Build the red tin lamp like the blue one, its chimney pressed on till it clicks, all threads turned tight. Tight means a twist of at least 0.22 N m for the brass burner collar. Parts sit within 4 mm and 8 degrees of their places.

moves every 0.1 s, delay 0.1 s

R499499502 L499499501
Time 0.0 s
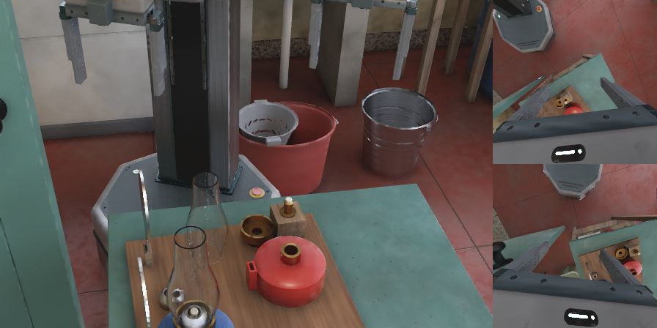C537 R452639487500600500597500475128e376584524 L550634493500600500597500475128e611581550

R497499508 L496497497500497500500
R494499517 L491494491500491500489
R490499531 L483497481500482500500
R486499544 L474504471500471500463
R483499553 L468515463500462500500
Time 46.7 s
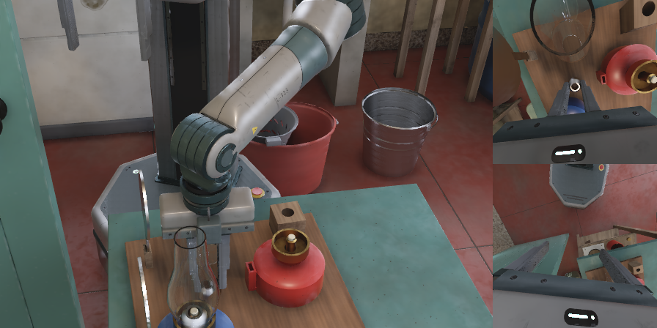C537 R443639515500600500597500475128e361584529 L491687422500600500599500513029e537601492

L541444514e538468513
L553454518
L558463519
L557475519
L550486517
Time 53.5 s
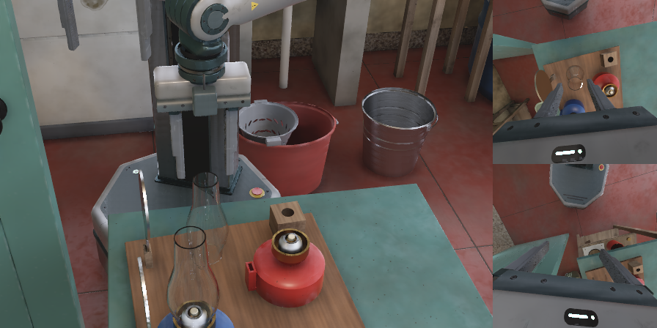C537 R443639516500600500597500475128e361584529 L489652446500600500599500513062e555579500

L499533500e495514495
L499532501
L499527501
L499517502
hold
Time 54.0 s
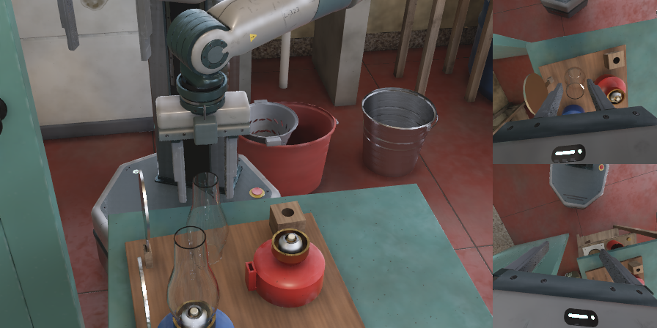C537 R443639515500600500597500475128e361584529 L489665446500600500599500513062e555584499

hold
L500499501
L500499501500500500460
L500499501500500500460
L499499501500500500460
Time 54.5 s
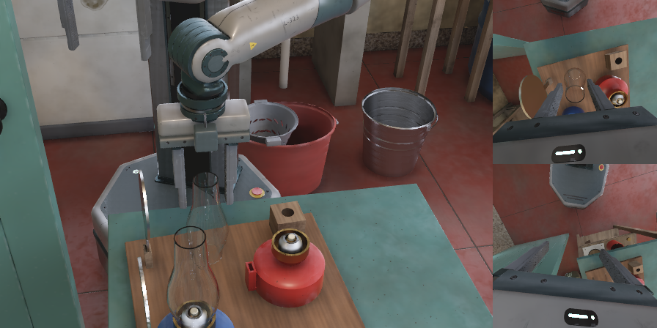C537 R443639516500600500597500475128e361584529 L489667446500600500599500513060e555585498

L499499501500500500490
L499499501500500500490
L499499501500500500490
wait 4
L499486501
L501471501
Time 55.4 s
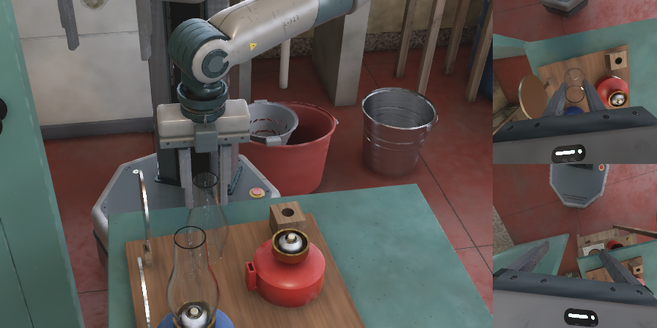C537 R443639516500600500597500475128e361584529 L489667446500600500599500513043e555585498

L508451498
L519439494e506474508
L534438486
L548444480
L559456475
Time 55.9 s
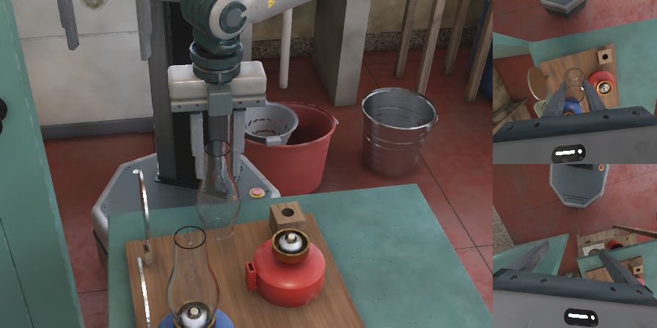C537 R443639516500600500597500475128e361584529 L498645442500600500599500513043e559577502

L564467473e514493509
L560481475
L551493480
L534504487
L518511494
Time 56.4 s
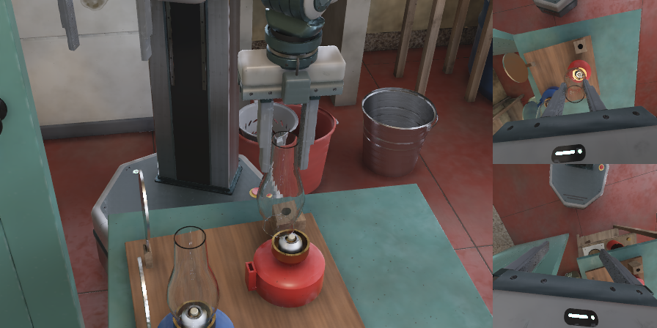C537 R443639516500600500597500475128e361584529 L519638432499600500599501513043e564575505

L507510498
hold
hold
hold
hold
hold
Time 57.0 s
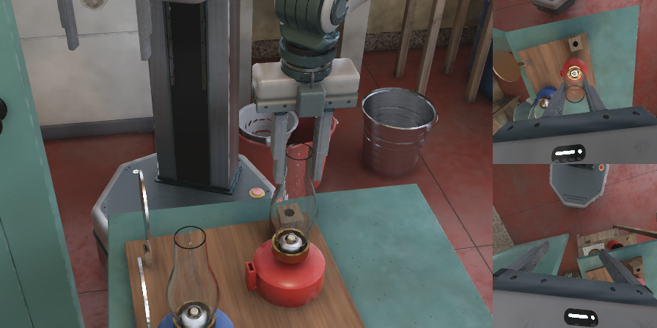C537 R443639516500600500597500475128e361584530 L522641431500600500599500513043e566577505

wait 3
L498499502
L498500502
L499502502
L499504502
L499505502
L499505502
L499505501
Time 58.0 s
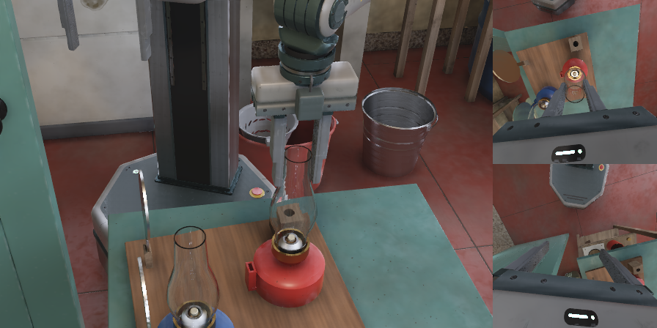C537 R443639516500600500597500475128e361584530 L522643431500600500599500513043e566578505

L499505501
L499505501
L499505502
L500505502
L500505502
